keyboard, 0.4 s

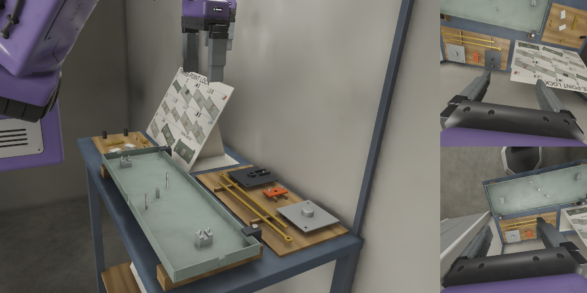R -29 105 666, -1 100 0, -49 0 87, 94. L -3 88 1039, -1 100 0, -49 0 87, 94. Base. Camera 483, 2 36 93, 100 -5 0

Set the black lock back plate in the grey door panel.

R> a1 L> a1 f1 B -2 0 0.1
